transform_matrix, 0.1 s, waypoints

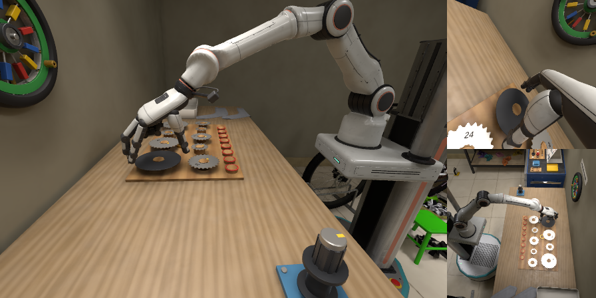R 816 247 60, 10 -15 -98, 88 48 2, 136, tips 21 -16 175, 33 148 177, 9 149 178, -14 57 94, -30 56 85. Base. Camera 611 808 319, 1 -92 -39, -100 -3 3
matrix: -0.468 0.878 0.101 0.816 0.866 0.478 -0.147 0.247 -0.177 0.019 -0.984 0.060; gripper: 0.136; thumb: 0.021 -0.016 0.175; index: 0.033 0.148 0.177; middle: 0.009 0.149 0.178; ring: -0.014 0.057 0.094; little: -0.030 0.056 0.085
base: 0.000 0.000 0.000

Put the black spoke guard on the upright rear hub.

matrix: -0.454 0.885 0.099 0.816 0.874 0.464 -0.142 0.246 -0.171 0.022 -0.985 0.057; thumb: 0.021 -0.015 0.175; index: 0.032 0.148 0.177; middle: 0.008 0.149 0.178; little: -0.030 0.055 0.085
